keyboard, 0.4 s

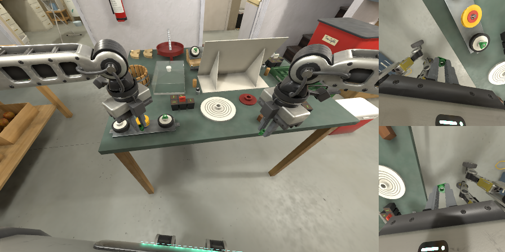R 236 343 268, 0 100 0, 30 0 -95, 16. L -159 341 286, 0 100 0, 64 0 77, 15. Base. Camera 513, 0 77 64, 100 0 0

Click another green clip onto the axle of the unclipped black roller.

R> x16 L> x15 B 85 9 11.8
